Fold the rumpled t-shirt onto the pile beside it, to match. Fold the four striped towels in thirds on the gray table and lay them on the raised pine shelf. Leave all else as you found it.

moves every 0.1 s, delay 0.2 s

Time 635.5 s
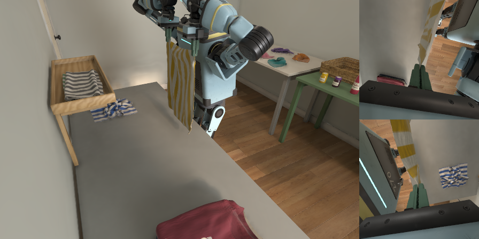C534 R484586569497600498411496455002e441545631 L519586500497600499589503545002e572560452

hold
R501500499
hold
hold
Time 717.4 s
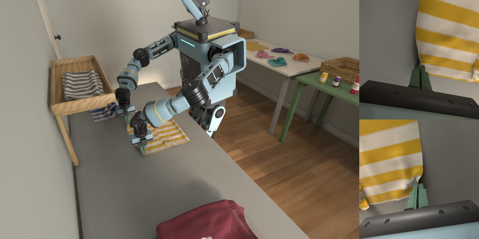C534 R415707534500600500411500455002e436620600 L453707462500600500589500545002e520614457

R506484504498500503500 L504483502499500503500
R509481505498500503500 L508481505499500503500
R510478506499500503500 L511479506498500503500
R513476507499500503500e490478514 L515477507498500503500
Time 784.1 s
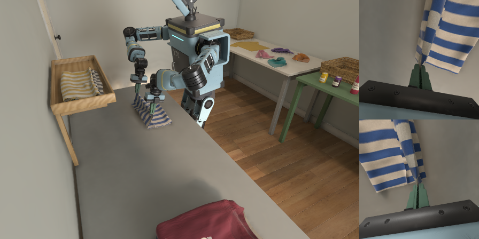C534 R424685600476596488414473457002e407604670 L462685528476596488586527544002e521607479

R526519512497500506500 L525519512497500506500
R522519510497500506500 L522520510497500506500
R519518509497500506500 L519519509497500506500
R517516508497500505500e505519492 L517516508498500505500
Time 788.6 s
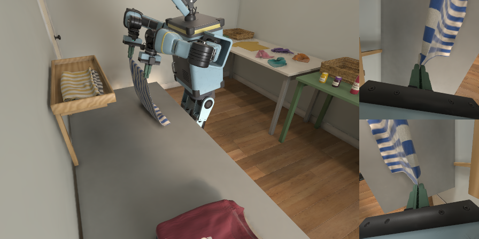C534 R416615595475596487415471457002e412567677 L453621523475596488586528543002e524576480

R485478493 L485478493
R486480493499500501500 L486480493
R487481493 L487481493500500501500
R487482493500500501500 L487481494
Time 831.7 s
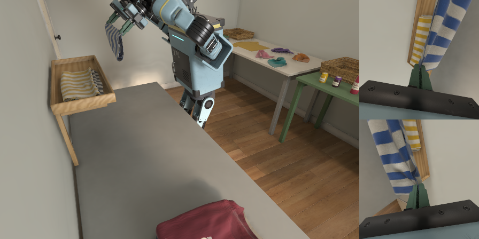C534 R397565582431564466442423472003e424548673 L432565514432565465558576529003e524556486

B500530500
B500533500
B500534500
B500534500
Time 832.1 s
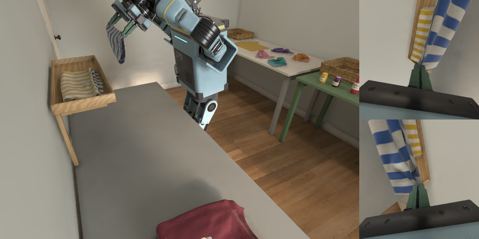C534 R403565570431564466443423472003e429548662 L438565502432565465558576529003e530557475

B500533500
B500529500
B500525500
B500520500
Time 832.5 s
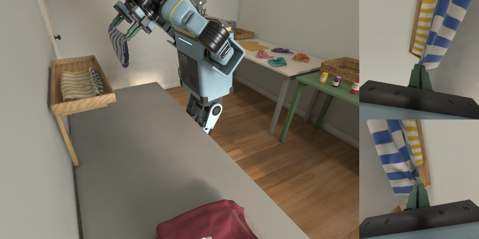C534 R409565557431564466443423471003e435548649 L445565489432565465558576529003e536557462

B500513500
B500506500
R499500503
hold
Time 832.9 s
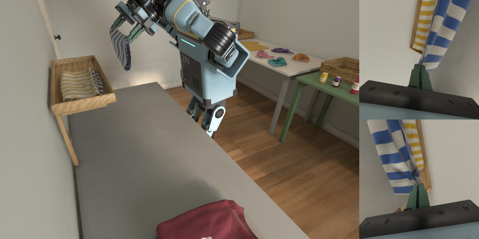C534 R412564551431564466443423471003e438548644 L447565483432565465558576529003e539557457

hold
hold
hold
hold
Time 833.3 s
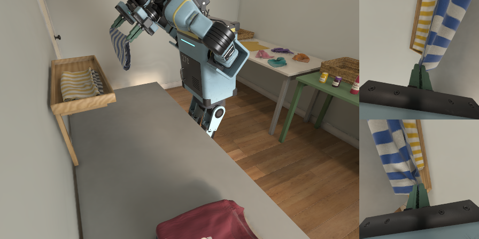C534 R412564552431564466443423472003e438548644 L447565484432565465558576529003e539557457

hold
R486500494499500502500 L486500495499500502500
R473499487498500504500 L472499488498500504500
R467501483498500504500 L465500484498500504500
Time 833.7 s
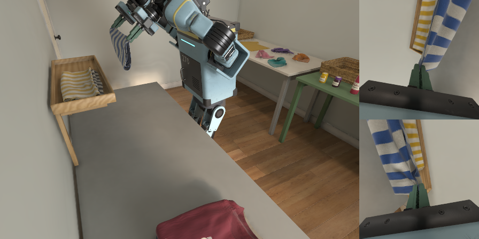C534 R410564551430563466443422472003e438548643 L445564483431564465557577528003e538557457

R467499483498499504500 L465499484498500505500
R468499483498499505500 L467499485498500505500
R469498484497500505500e497505487 L468498486498501505500e487503505
R468499484497500505500e498504486 L467499485498500505500e486502506
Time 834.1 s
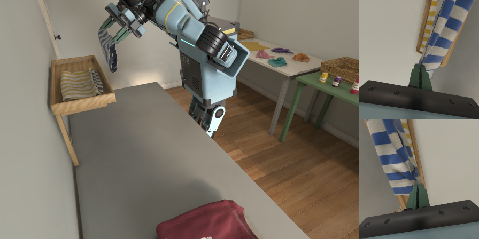C534 R396564544427558464448419474003e435552638 L430564476428559463552581526003e531559459

R467499484498500505500 L466499484498500505500
R467501483498500504500 L466500484498500505500
R467499483498500504500 L466499484498500505500
R465500482498500504500 L465500484498500505500
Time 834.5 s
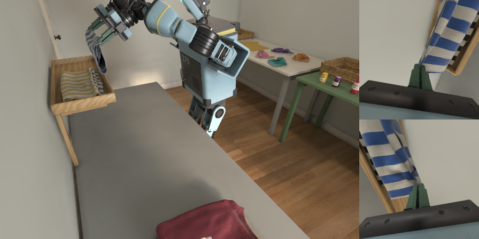C534 R382564537424553462453415477003e434555631 L416564469424553462547585524003e524561461

R463503481498500504500 L462503482498500504500
R460507480498499504500 L459506480498500504500e475507516
R458510479498499504500 L457509480498500504500e473508519
R459512480498500504500 L459511481498500504500
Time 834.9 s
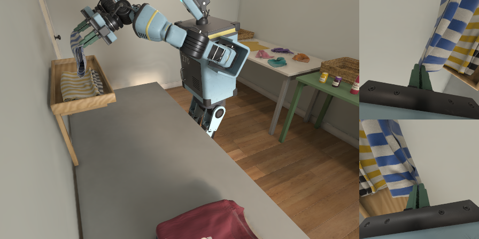C534 R366565529422548461457412478003e433560620 L400565461422548460543588521003e514564467

R464513482498500504500 L464514483499500504500
R473512486498500504500 L472513487498500504500
R482512490498500504500 L481512491498500504500
R490513494 L490513495
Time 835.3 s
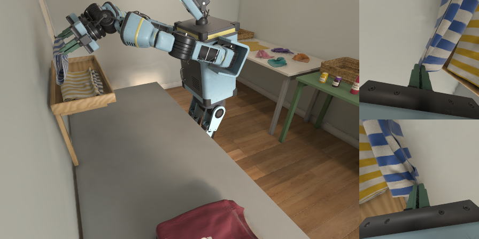C534 R350571521419543459462410480003e435568605 L385571453419543459538590519003e502570475

R496514498 L496514498
R498514499 L498515499
R498516500e497503503 L499515499
R499516499 L499515500
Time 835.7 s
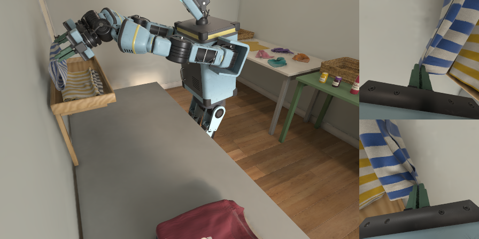C534 R347576520418541459464409482003e435572603 L382577452418541459536591518003e501573475

R501514500 L500514500
R503514501501500497500 L502513501501500498500
R504512503502500496500 L504513502502500496500
R507511504502500495500 L507512504503500495500
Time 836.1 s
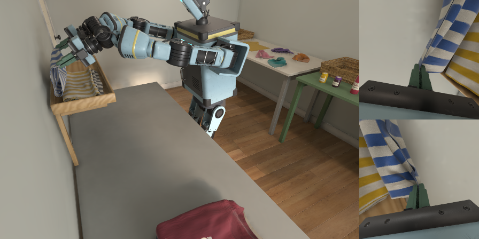C534 R347583519419542459462409481003e434573605 L382583452419542459537591519003e501576474

R510512505502500495500 L510512505503500494500
R512511506503500495500 L513511505502500494500e508496493
R513510507503500494500 L514511506502500495500
R513510507502500494500 L513510506503500495500
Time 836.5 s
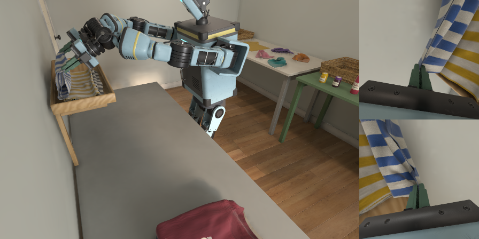C534 R351588521422549461456413478003e432573608 L386588454423550461545587522003e503576472

R512511506502500495500 L513511506503500494500
R512512506503500494500 L512511506503500494500
R512512506504500493500 L512511505503500493500
R512511506504501492500 L512512506504500492500
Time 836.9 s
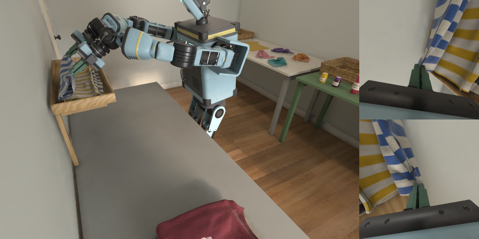C534 R357593524427557463449418475003e431573612 L391593457427557463551582526003e506576469

R512512506504500492500 L512512506504500492500
R512512506504500493500 L512512506504500493500
R511512506504500493500 L512512506503500493500
R511510505504500492500 L511510505503500492500
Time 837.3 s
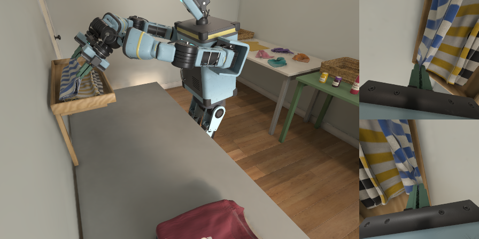C534 R362598527434567467440426470003e430573614 L396598459434567467560574530003e507576467

R511510506504500492500 L511510505504500492500
R510509506503500493500 L510509505504500493500
R509509505503500493500 L509509504503500493500
R508508504503500493500 L509508505503500493500
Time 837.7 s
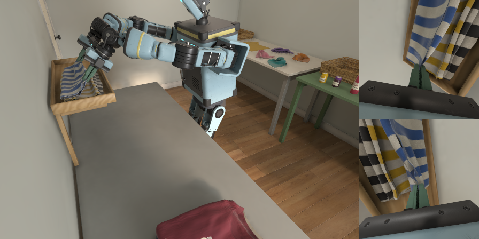C534 R366602529441575470433434466003e430574614 L401602461441575470567566534003e508576467

R508508504504500494500e501497498 L508508505503500493500
R508508504504500494500e501497498 L508508504503500493500e499498502
R508506504503501494500 L507506503503500494500e499497502
R505502502502501496500 L505501502502500497500
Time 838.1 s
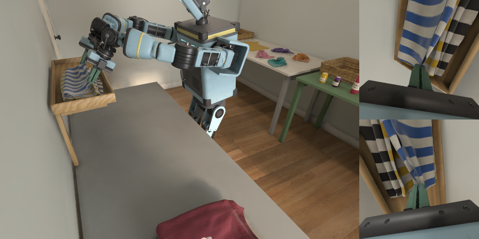C534 R370606531449582474427443463003e430573614 L404606464449582474573557537003e507576468

R502501501501500498500 L502502501
hold
hold
hold
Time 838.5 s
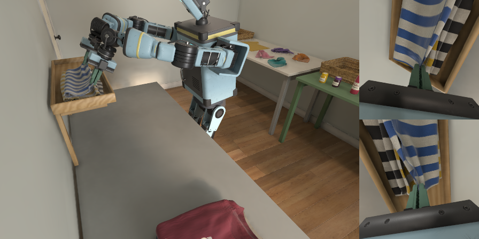C534 R371607531452584476425446462003e430573613 L406607464451584475575555538003e507576468

R500500500
hold
R500501501
hold
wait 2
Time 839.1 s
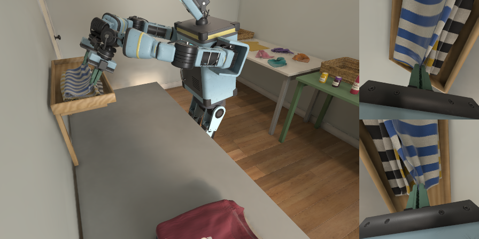C534 R371607532452584476425446462003e430573613 L405607464451584475575555538003e507576468

R502503500499500503500 L503503500499500502500
R505506501498500506510 L506506501498500504510
R505505502498500504505 L506506501498501503505
R503501501499500501504 L503502501499501502503
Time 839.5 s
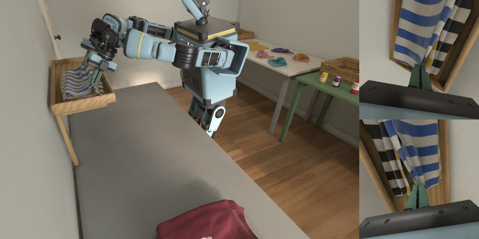C534 R372608532448582475427442463008e429574616 L407608464449582474573557537009e509576465

R501499501 L501500501
hold
hold
R501500500500500500506 L500499500501500500506
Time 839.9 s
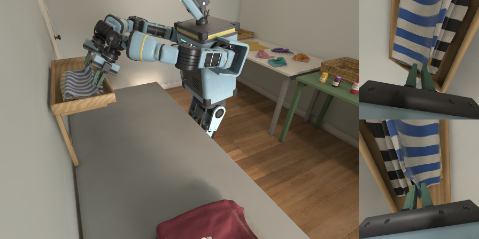C534 R373608532447581474428441464012e429574618 L408609465447581474573559536012e511577464

L501499500
R501500501 L502500500500500499500
R503499502501500498500 L503500502501500497500
R506498503502500495503 L505499503502500495503
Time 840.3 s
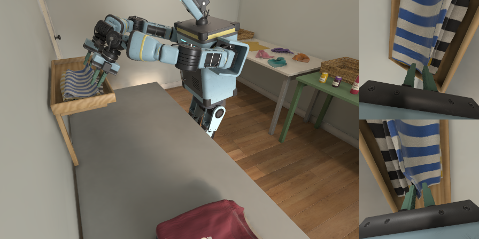C534 R373608532447581474428441464018e429574618 L408608465448581474573558536018e511577464

R508497503503500494500 L508497504502500495500
R509496504503500495500 L510495505502500495500
R510494505503500495500 L511493505503500494500
R510492506503500494503 L510492505503500494503
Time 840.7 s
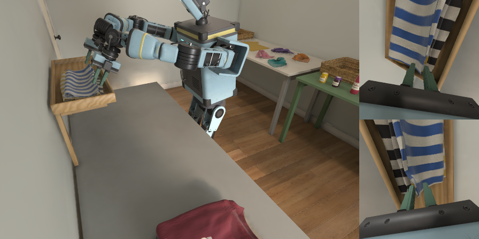C534 R376607534453585477424448462021e429573617 L411607466453585477577552538021e510575465

R509489505503500494500 L509490505503500494500
R508486504503500494500 L508486504503500494500
R508482504503500494500 L508482504503500493500
R509480504503500494505 L509480504503500494505
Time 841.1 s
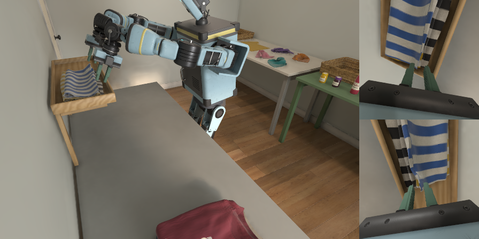C534 R380602536461590481420456459024e430570616 L415603468461590481581543540024e509573466

R511481506502500496500 L511480506501500496500
R514482507501500499504 L515481506500499498504e508487499
R518482509e502486513 L519482508e513488494
R522482511500501500503e502485516 L522482510500500500503e516490492
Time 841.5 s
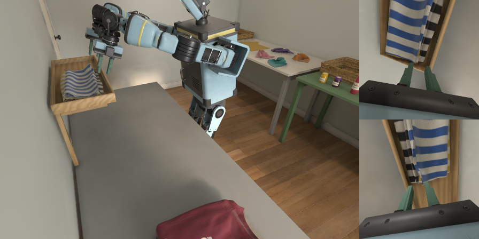C534 R385594538466593483417462458033e432566615 L420594471467593483583537541033e510568468

R525482513 L525483512e517491491
R525484513 L526485512
R516491508 L517491508
R506497503
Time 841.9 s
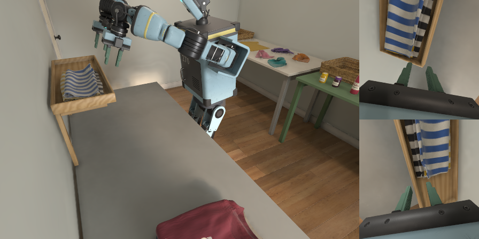C534 R395587543466592483417462459036e433560623 L430587476467593483583537541036e517564465

hold
hold
hold
hold
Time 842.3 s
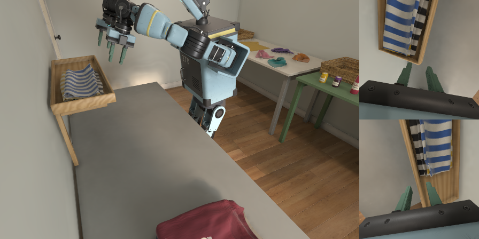C534 R397586544466593483417462459036e432560624 L431586476467593483583537541036e517563464

R501499500 L501499501
L500499501
hold
hold
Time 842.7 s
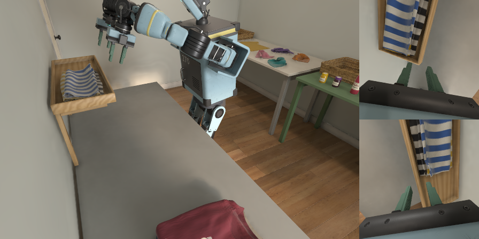C534 R397586544466593483417462459036e433560624 L432586477467593483583537541036e517563464

hold
R484504490499500502493 L483504494499500503492
R468508481498500504485 L466508488498500505485
R462513478498500505500 L459514485498500505500
R464513480497499506493 L461513486497500506493
